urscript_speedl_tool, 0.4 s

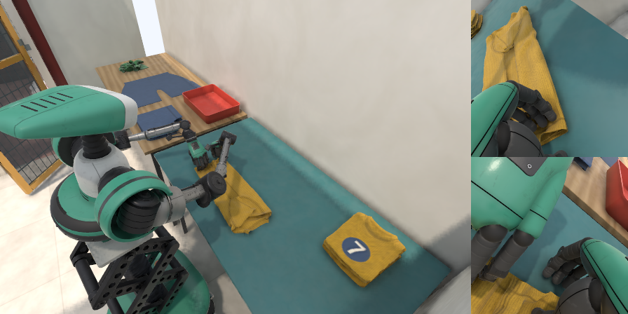R -116 899 1014, 0 100 -1, -53 1 85, 39, tips 15 20 125, 21 74 125, 4 74 125, -12 75 122, -27 76 109. L -220 899 954, 0 100 0, -55 0 83, 39, tips 15 -20 124, 21 -73 125, 4 -73 125, -13 -74 122, -28 -76 109. Base. Camera 1717, -1 66 75, 100 2 0

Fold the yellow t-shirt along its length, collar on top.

speedl(in_tool([0.000, -0.008, 0.000, 0.00, 0.00, 0.00]), a=5) # right
rq_move(189) # right
set_thumb([0.003, 0.029, -0.007]) # right
set_index([-0.002, -0.013, -0.003]) # right
set_middle([0.000, -0.010, -0.003]) # right
set_ring([0.000, -0.015, -0.002]) # right
set_little([0.002, -0.015, -0.001]) # right
speedl(in_tool([0.000, -0.008, 0.000, 0.00, 0.00, 0.00]), a=5) # left
rq_move(187) # left
set_thumb([0.001, -0.026, -0.003]) # left
set_index([-0.001, 0.021, -0.004]) # left
set_middle([-0.001, 0.012, -0.004]) # left
set_ring([0.000, 0.016, 0.000]) # left
set_little([0.000, 0.018, 0.000]) # left
set_base([0.000, 0.000, 0.000])
